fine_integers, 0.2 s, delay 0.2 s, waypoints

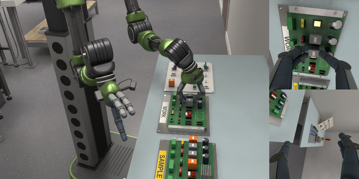R 459 -582 257, 67 -62 -41, 30 -28 91, 126, tips 0 -75 146, 12 74 147, -12 74 147. L 533 -135 58, -6 -2 -100, 97 23 -6, 25, tips 0 21 144, 12 -21 146, -12 -21 146. Base. Camera 775 -1138 787, -37 75 -54, 91 40 -8
45902,-58214,25744,18639,8078,5259,12610,0,-7486,14559,1151,7368,14672,-1152,7368,14672,53278,-13459,5846,-19274,-24391,868,2499,0,2078,14434,1152,-2114,14648,-1151,-2149,14608,0,0,0

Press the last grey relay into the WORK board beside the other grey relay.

45974,-58192,25733,18642,8074,5267,12610,0,-7483,14560,1152,7360,14675,-1152,7360,14675,53170,-13448,6866,-19246,-24366,766,2457,0,2045,14420,1152,-2080,14621,-1151,-2122,14580,5,-15,-8
